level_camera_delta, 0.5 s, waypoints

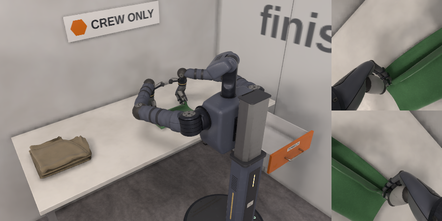R 81 1027 1808, 33 83 -46, -49 56 67, 0, tips 16 43 123, 20 58 126, 3 54 124, -13 49 122, -27 51 109. L -116 1026 1672, 31 83 -46, 46 -56 -69, 0, tips 20 -49 121, 22 -56 126, 5 -55 125, -13 -50 122, -28 -52 109. Base. Camera 1877, -2 51 86, 100 4 0

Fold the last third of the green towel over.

R501500499500500500500t505538476i499473487m502489495r500499500l500500500 L501500499500500500500t501470479i497525488m500513493r500500500l500499500 B500500500
